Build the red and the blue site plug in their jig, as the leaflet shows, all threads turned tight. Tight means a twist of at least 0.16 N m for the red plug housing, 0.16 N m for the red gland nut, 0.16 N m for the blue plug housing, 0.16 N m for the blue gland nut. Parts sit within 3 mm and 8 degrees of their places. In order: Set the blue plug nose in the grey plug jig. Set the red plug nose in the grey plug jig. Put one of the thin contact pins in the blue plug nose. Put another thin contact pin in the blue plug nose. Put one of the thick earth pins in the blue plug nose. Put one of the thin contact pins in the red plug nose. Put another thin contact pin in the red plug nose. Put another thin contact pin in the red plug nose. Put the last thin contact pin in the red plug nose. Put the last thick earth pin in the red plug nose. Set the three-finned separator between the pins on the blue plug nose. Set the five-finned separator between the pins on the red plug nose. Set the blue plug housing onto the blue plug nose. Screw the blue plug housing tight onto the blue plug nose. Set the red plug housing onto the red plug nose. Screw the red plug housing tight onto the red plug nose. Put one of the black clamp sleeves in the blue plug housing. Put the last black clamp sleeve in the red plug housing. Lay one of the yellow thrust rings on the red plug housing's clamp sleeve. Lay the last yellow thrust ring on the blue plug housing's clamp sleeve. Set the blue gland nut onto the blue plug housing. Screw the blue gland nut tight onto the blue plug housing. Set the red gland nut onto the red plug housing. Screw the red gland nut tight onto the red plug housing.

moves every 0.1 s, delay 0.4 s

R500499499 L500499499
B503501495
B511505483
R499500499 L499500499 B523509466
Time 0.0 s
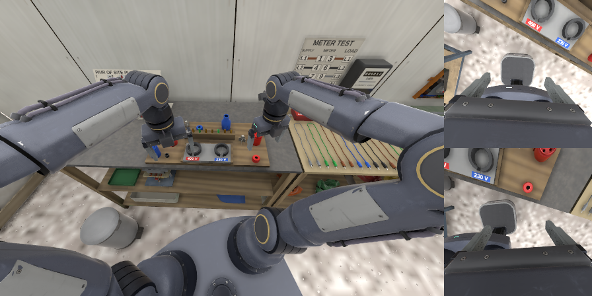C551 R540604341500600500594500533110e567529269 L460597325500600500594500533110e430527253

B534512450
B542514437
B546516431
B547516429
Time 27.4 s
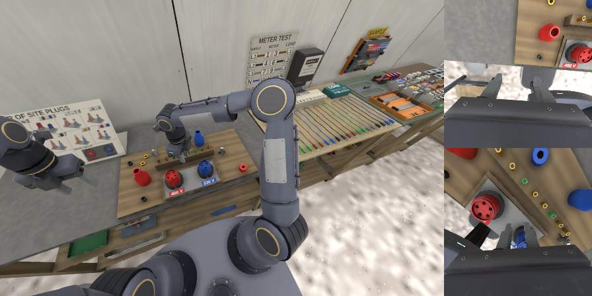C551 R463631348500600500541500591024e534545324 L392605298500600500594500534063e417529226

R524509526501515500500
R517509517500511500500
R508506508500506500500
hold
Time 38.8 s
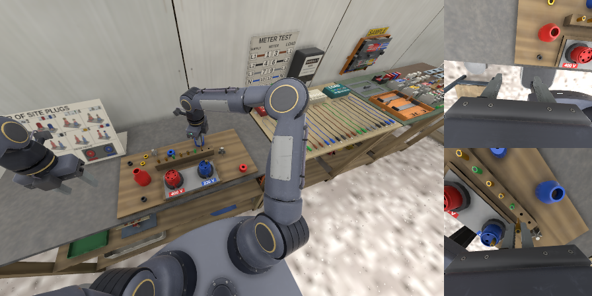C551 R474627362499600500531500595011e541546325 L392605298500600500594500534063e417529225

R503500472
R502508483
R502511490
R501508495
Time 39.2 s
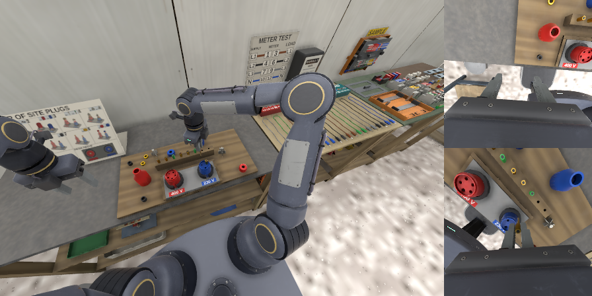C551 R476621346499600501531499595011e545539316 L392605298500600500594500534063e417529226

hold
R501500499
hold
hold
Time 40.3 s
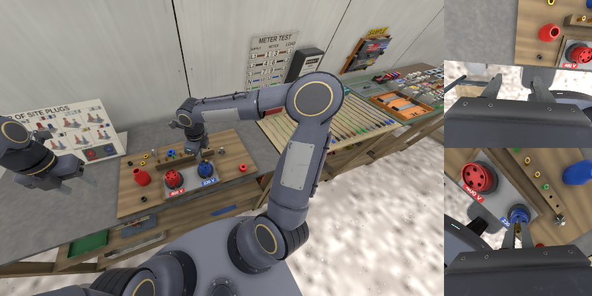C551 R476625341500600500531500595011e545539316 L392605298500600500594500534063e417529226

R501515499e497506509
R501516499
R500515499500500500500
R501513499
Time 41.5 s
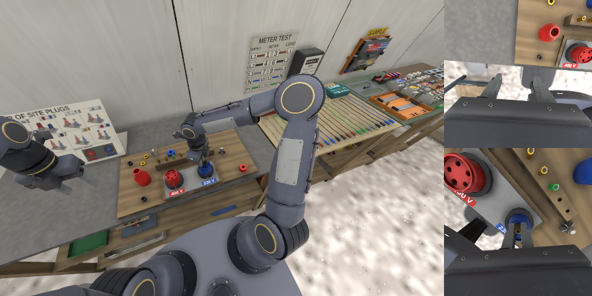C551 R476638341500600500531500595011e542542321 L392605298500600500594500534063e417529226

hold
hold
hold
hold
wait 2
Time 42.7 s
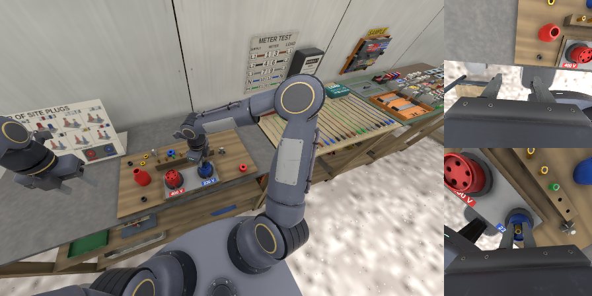C551 R476638341500600500531500595017e543542321 L392605298500600500594500534063e417529226

R485498534500536500500
R483504538500540500500
R484508535500538500500
R488511527501532500500
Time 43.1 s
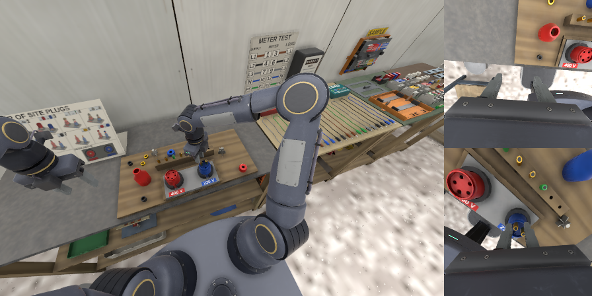C551 R474631345500600500548500588024e540542320 L392605298500600500594500534063e417529226

R492512519501525500500
R497509509501514500500
hold
hold
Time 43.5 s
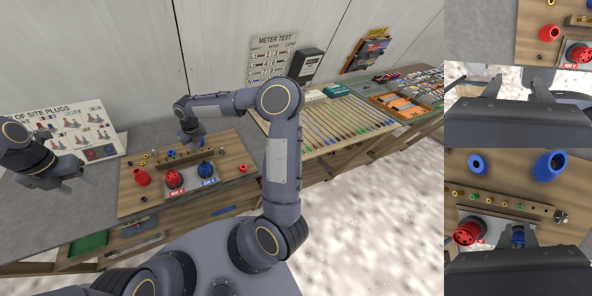C551 R467633360500600499587500550024e530547325 L392605298500600500594500534063e417529225

R501498499500500501500
hold
hold
R501508500e500506505
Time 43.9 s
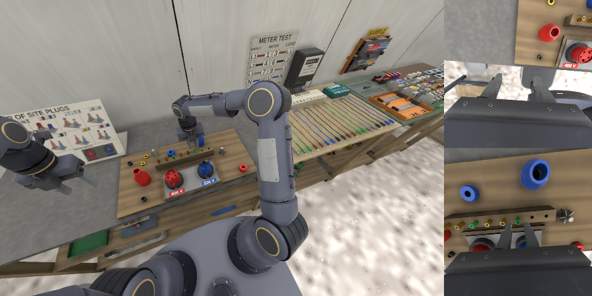C551 R466637364501600500594499534024e528548326 L392605298500600500594500534063e417529225

R501516500
R501520500
R501518499
R501512499
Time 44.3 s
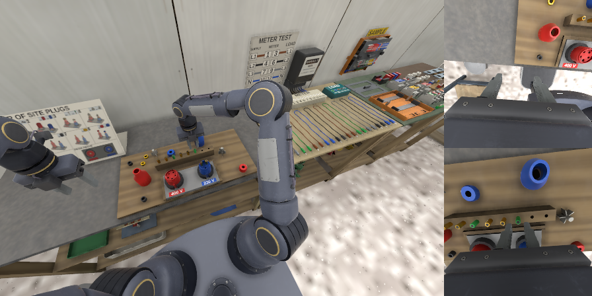C551 R466636364500600500594500534024e528549327 L392605298500600500594500534063e417530225

R501506499
hold
hold
hold
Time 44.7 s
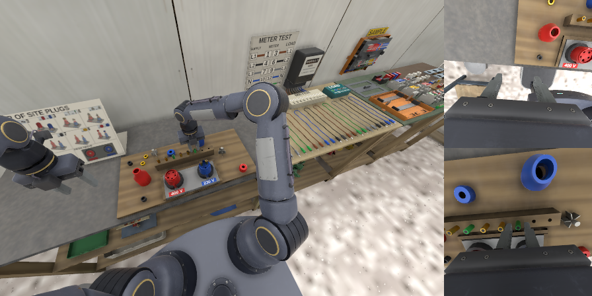C551 R466644364500600500594500534024e527551329 L392605298500600500594500534063e417529225

R501499500500500500476
hold
hold
hold
hold
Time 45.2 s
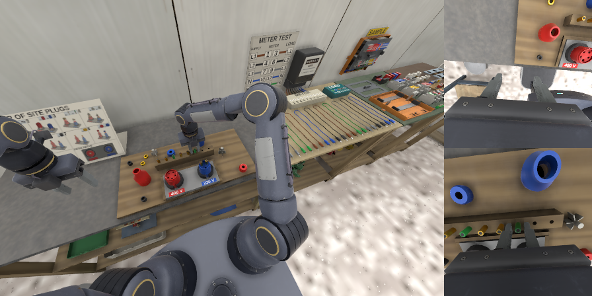C551 R466645364500600500594500534024e527551329 L392605298500600500594500534063e417529225

hold
hold
hold
hold
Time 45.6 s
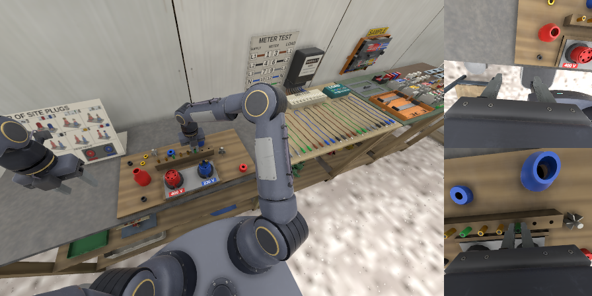C551 R466645364500600500594500534011e527551329 L392605298500600500594500534063e417529225

hold
R501486499
R501473499
R501465498
R502468496
R507469488
R512470479
R518469468
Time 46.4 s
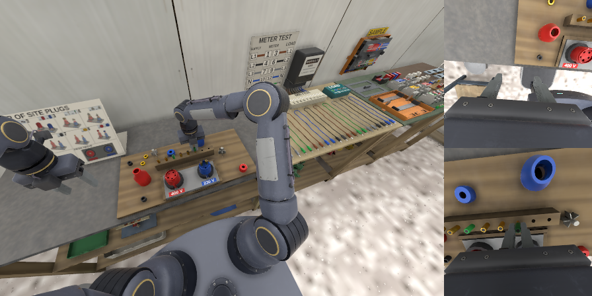C551 R466638364500600500594500534011e529548327 L392605298500600500594500534063e417529225

R522471461
R524477460
R523485461
R519497468
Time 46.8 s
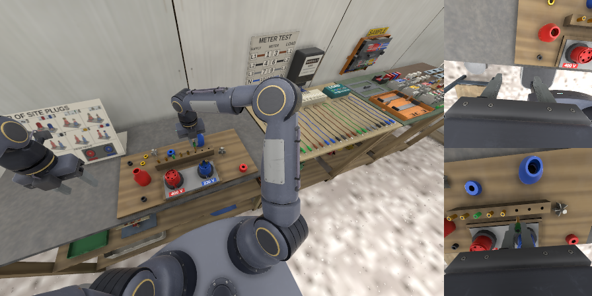C551 R470624356500600500594500534011e535541319 L392605298500600500594500534063e417529225

R514507476
R509516485
R505520491
R502514496
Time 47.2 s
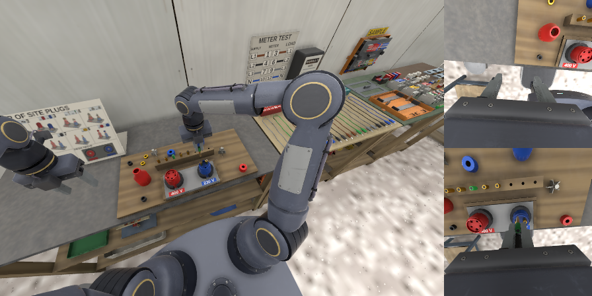C551 R478617343500600501594500534011e545534308 L392605298500600500594500534063e417529226

R501505498
hold
hold
R501503499
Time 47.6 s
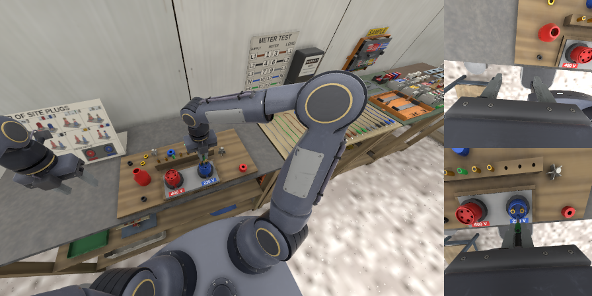C551 R481624337500600500594500534011e546534307 L392605298500600500594500534063e417529226

R501506499
R501507499e500503506
R501507500
R501509500
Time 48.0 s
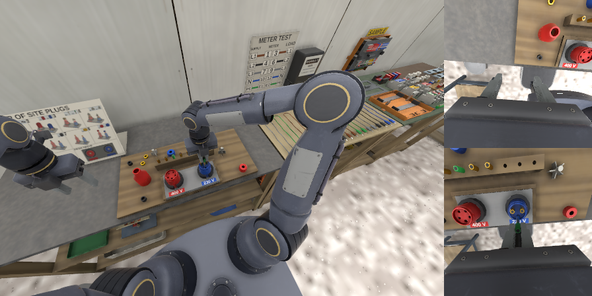C551 R481625337500600500594500534011e546534307 L392605298500600500594500534063e417529226

R501512499
R500515499
R501517499
R501515500
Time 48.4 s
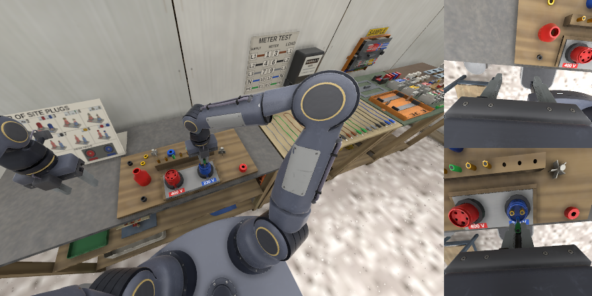C551 R481629337500600500594500534011e545535309 L392605298500600500594500534063e417529226

R501512499
R501509499
R500506499
hold
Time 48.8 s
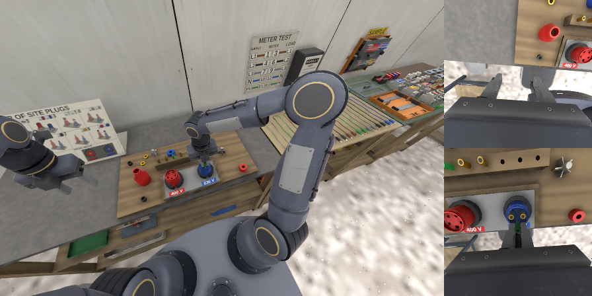C551 R481635337500600500594500534011e543536312 L392605298500600500594500534063e417529226

R501500499
hold
hold
hold
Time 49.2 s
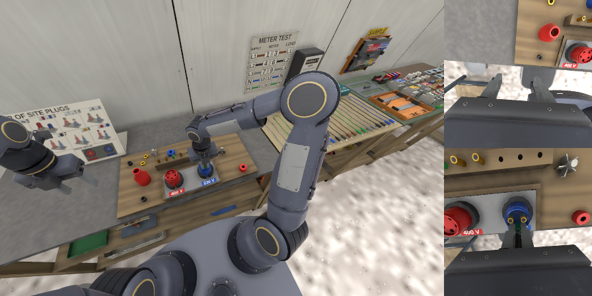C551 R481638337500600500594500534011e542537313 L392605298500600500594500534063e417529226

R501500500
hold
hold
R501500499500500500510
R501500499500500500506
hold
hold
hold
R501500500
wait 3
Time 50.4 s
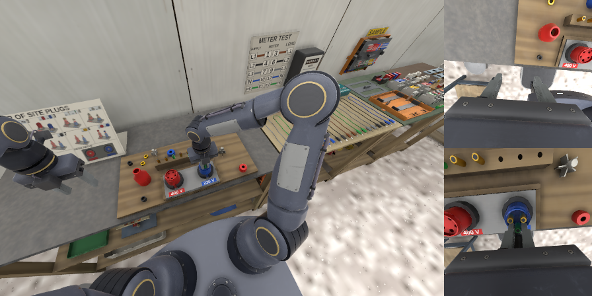C551 R481638337500600500594500534017e542537313 L392605298500600500594500534063e417529226

R501490499 L507504509500502500461
R502481499 L514510521500504500500
R509478501 L521516532500507500500
R518480503 L525520539500508500500
R531479507 L527521541500508500500
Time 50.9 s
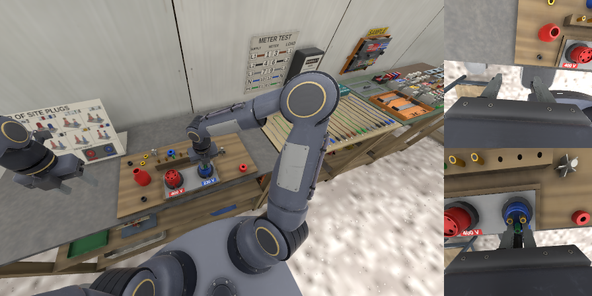C551 R481637337500600500594500534017e543536313 L392605299500600500594500533063e417529227

R540476509 L528522542501509500500
R546475511 L528523541501509500500
R548476511 L526523541501509500500
R549477511 L526524541500509500500
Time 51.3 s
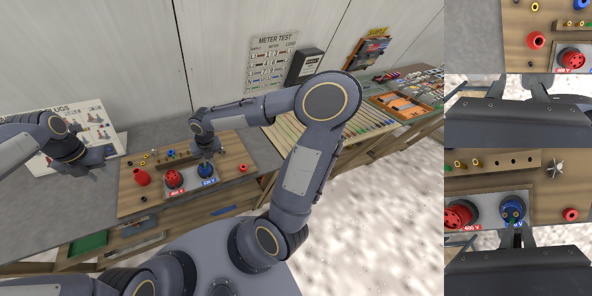C551 R488628339500600500594500534017e550534306 L402613314500600499597500523032e418529242

R548478511 L525524540501509500500
R550477512 L525526539501509500500
R549478511 L523524536501508500500
R548479511 L518522528501506500500
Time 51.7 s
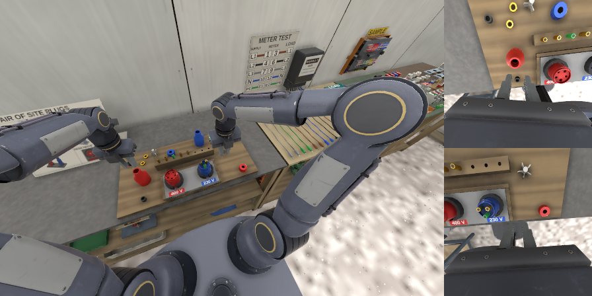C551 R507619343500600500594501534017e561531294 L412623332500600499599500510024e420532261

R545481510 L512518518501505500500
R539484509 L506510508
R529488506 L502503503
R515494502
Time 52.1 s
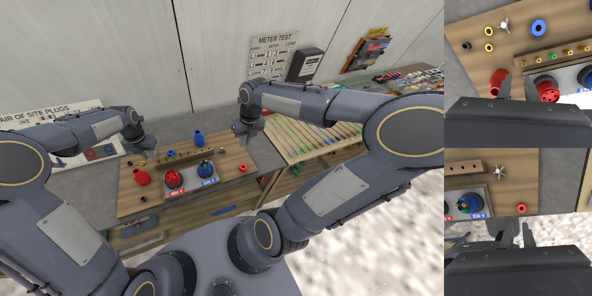C551 R527610348499600500594501534017e566530283 L422634346500600500600500499024e423539277

R505497500
L499499498
hold
hold
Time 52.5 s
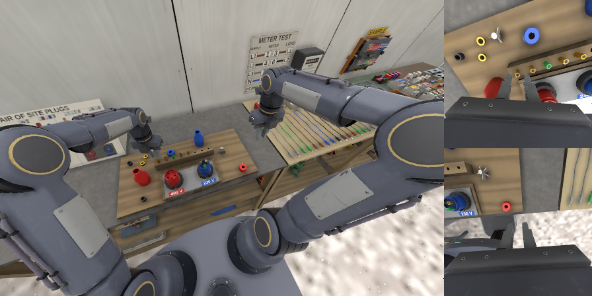C551 R540605351500600500594500534017e566530279 L423636349500600500600500496024e423540280

hold
hold
R499500499 L499499499
hold
R499499499
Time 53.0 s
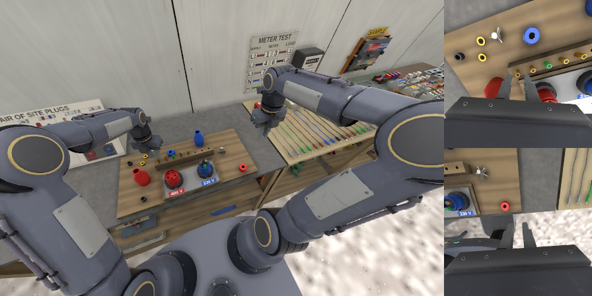C551 R540605351500600500594500534017e566529279 L423636349500600500600500496024e423540280

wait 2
L500507498
L500516499
L500520499
L500518499
L500511499500500500500
L500506498
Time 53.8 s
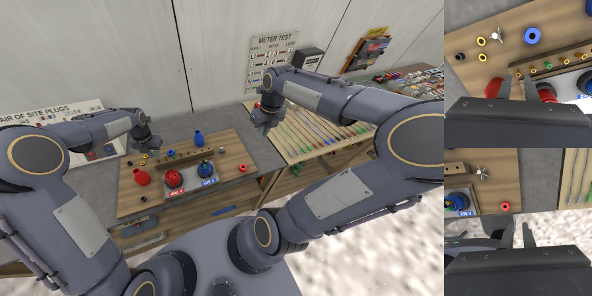C551 R540605351500600500594500534017e566530279 L423638349500600500600500496024e423541281

L500501499
hold
L500499499500500500476
L500499499
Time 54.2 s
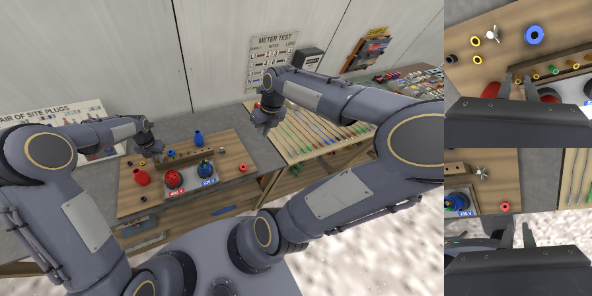C551 R540605351500600500594500534017e566529279 L423645349500600500600500496024e423543283

hold
hold
hold
hold
hold
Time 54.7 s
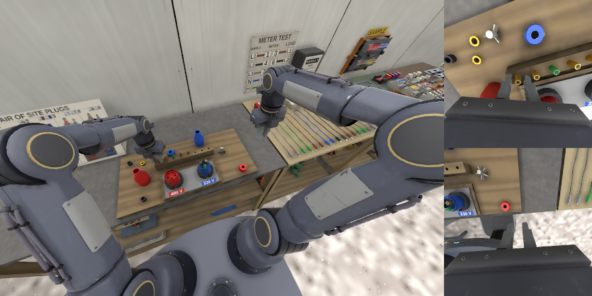C551 R540605351500600500594500534017e566529279 L423645349500600500600500496015e423543283

hold
L500487499
L500474499
R500499498 L500465499
L501464497
L506467492
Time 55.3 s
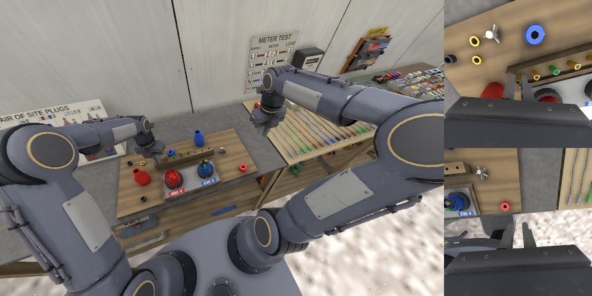C551 R540605351500600500594500534017e566530279 L423644349500600500600500496011e423542283

L513472486
L521478476
L529482468
L531489465
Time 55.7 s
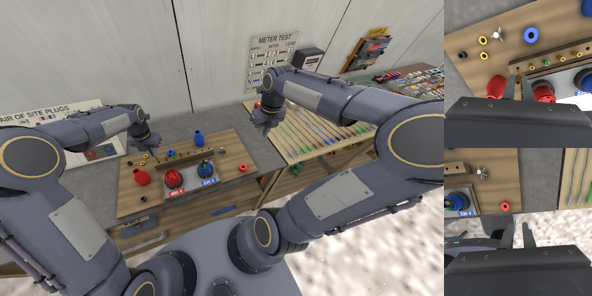C551 R540605351500600500594500534017e566530279 L424629348500600500600500496011e424538276

L529496468
L522504476
L514508484
L506506492
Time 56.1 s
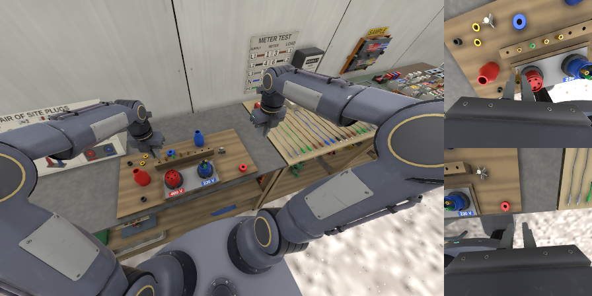C551 R540605351500600500594500534017e566530279 L435622337500600500600500496011e426532265

hold
hold
L500499499
L500500499
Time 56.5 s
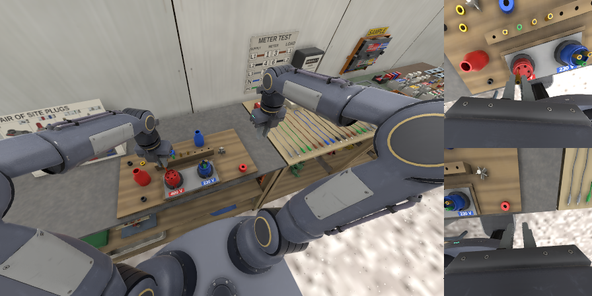C551 R540605351500600500594500534017e566530280 L441624330500600500600500496011e426530261

L500503499
L500506499
L499507499
L499507499
L500510499e504500505
L500513499
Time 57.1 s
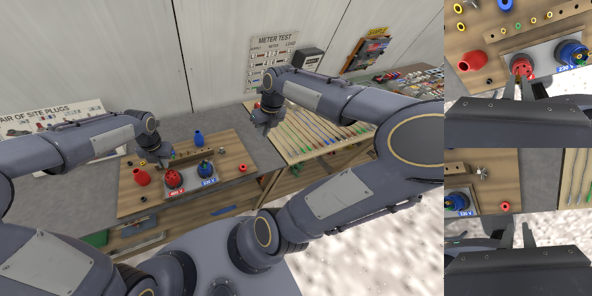C551 R540605351500600500594500534017e566530280 L441625330500600500600500496011e427531262

L500515499
L499516498
L500515499
L500512499
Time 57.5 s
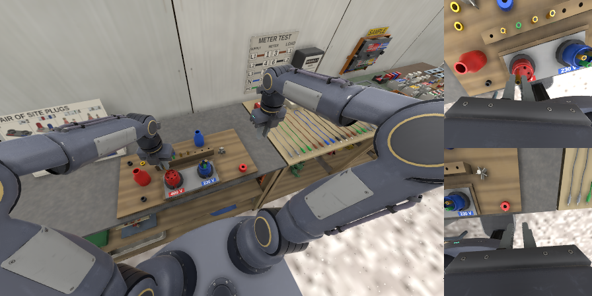C551 R540605351500600500594500534017e566529280 L441629330500600500600500496011e428531264

L500509499
L500506499
L500503499
hold
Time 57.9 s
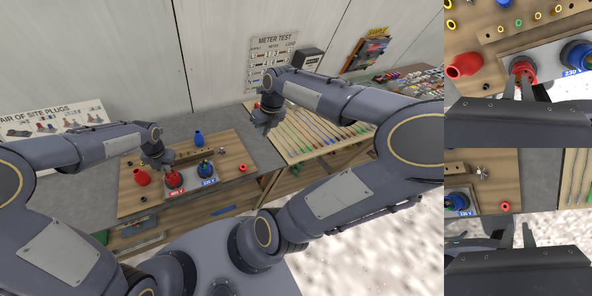C551 R540605351500600500594500534017e566530280 L441636330500600500600500496011e428532267

hold
L500500499500500500510
L500500499500500500506
hold
